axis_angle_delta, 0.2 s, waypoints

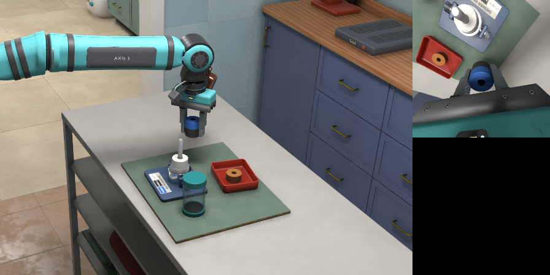R 787 105 121, 1 0 -100, -86 51 -1, 41. Camera 537 -1515 1024, 15 86 -49, 99 -15 4

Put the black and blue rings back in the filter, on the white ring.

position: -2.2 -4.3 4.1; rotation: -0.01 0.05 1.00 12.0; gripper: 3.7
